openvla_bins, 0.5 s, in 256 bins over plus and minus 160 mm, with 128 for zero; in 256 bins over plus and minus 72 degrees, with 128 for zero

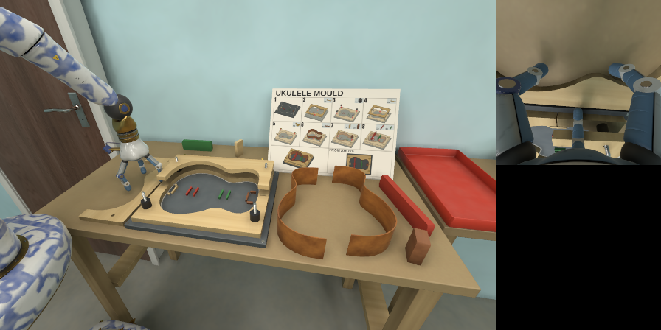R -360 46 808, 7 86 51, 59 -45 67, 103, tips 0 -59 146, 51 30 147, -54 30 146. Base. Camera 463, -4 -86 -51

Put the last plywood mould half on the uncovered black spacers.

113 127 131 128 128 128 162 128 128 128 128 128 128 130 127 128 128 128 128
